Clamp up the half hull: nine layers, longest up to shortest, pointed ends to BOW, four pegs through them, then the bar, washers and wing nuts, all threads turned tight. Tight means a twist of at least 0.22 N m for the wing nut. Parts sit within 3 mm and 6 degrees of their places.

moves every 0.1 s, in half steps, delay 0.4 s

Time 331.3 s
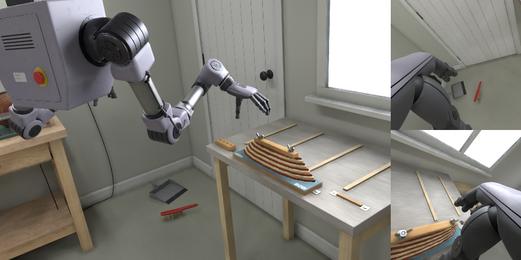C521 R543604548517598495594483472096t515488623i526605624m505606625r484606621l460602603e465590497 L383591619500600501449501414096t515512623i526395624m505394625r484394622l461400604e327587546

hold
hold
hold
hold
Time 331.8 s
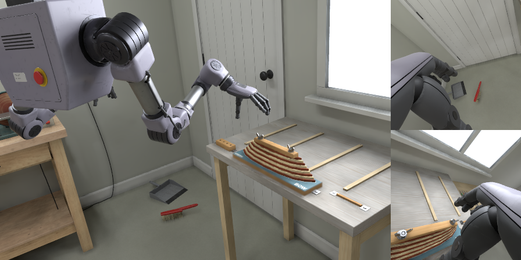C521 R543604548517598495594483472096t515488623i526605624m505606625r484606622l460602603e465590497 L383591619500600501449501414096t515512623i526395624m505394625r484394622l461400604e327587546

done
